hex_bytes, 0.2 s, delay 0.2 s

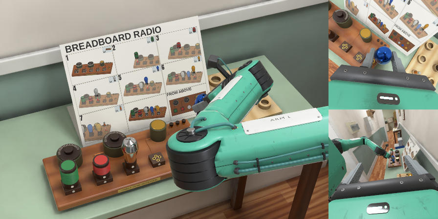R 593 621 1287, -85 7 -53, -52 9 85, 110. L 115 922 1046, -53 74 41, 62 1 78, 43. Camera 1082, 1 67 74, 100 -1 0

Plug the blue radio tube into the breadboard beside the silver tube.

8008008008008008000008A15D18A69297FC6C2B80
